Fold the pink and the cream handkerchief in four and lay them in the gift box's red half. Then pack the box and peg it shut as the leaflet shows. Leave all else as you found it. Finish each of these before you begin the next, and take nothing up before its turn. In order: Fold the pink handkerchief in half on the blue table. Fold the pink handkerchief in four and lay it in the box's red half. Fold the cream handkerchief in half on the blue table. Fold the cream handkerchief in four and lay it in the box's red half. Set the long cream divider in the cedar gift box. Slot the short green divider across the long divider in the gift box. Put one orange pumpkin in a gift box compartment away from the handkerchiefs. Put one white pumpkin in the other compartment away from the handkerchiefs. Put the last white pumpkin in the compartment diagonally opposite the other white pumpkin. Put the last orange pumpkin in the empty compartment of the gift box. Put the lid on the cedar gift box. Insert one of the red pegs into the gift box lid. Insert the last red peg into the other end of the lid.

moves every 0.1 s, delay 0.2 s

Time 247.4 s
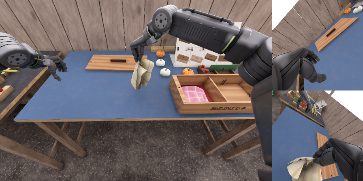C546 R504567364500600503419498558000t509532605i517540605m502542606r489538602l477540592e582534304 L417578351501600509501509400045t513489605i518433605m503432605r489432602l476430592e377539259 E500546

R521495489499517501500
R521495489499517501500
R520495488499516500500
R520495488500516500500
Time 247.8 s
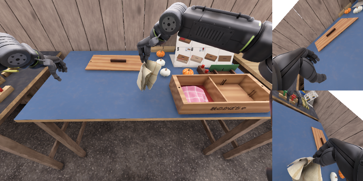C546 R510566361499600502433498574000t510532605i517541605m502542606r489538602l477540592e589529299 L417578351501600509501509400045t513489605i518433605m503432605r489432602l476430592e377539259 E500546

R520496488500517500500
R520496488500517500500
R519497487499517500500
R519497487499517500500
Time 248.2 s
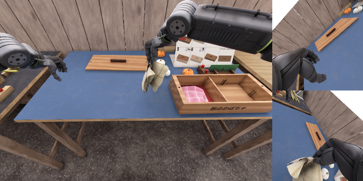C546 R517565357499600502449498586000t510532605i517541605m502541606r489538602l477540592e594527295 L417578351501600509501509400045t513489605i518433605m503432605r489432602l476430592e377539259 E500546

R519497487499516500500e509491489
R519496488499516499500
R518497488499515499500
R516497489499514500500
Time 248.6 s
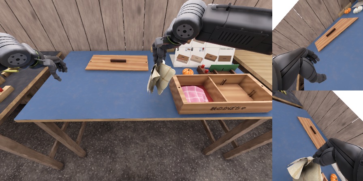C546 R524564353499600501467499595000t510532605i517541605m502541606r489538602l477540592e597524291 L417578351501600509501509400045t513489605i518433605m503432605r489432602l476430592e377539259 E500546

R515497490500513500500e505491491
R513498491500512500500e502488491
R512498491500511500500e501487491
R510498492499509500500e501489492
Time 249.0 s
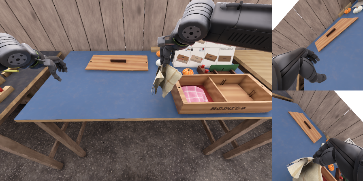C546 R529563350500600500484500599000t510532605i517541605m503541606r489538602l477540592e600521288 L417578351501600509501509400045t513489605i518433605m503432605r489432602l476430592e377539259 E500546

R508498494499507500500e499490494
R506499496e499491495
R504499497500503499500e498492496
hold
